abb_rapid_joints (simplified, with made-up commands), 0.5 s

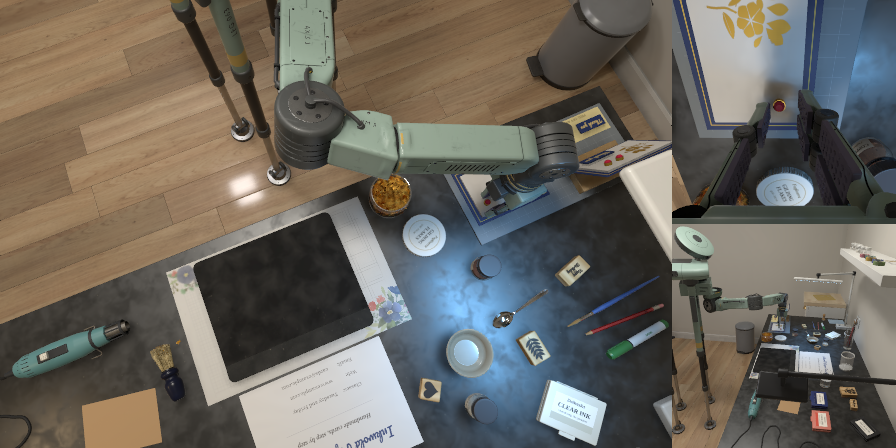R joints 49 103 -97 99 -79 81 -22, 746 -2 44, 0 0 -100, 94 -34 0, 27. Torso joints 595. Base. Camera 710 -404 886, -18 16 -97, 70 72 -1
MoveAbsJ [49.3,102.5,-97.0,99.1,-78.8,81.5,-22.0], v10, fine, tool0;
g_MoveTo 27.3;
Set_torso [595.1];
Set_base [0.0,0.0,0.0];

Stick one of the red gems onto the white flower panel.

MoveAbsJ [48.0,101.5,-97.9,95.9,-79.4,81.3,-24.0], v40, fine, tool0;
Set_base [-0.1,-0.2,0.0];
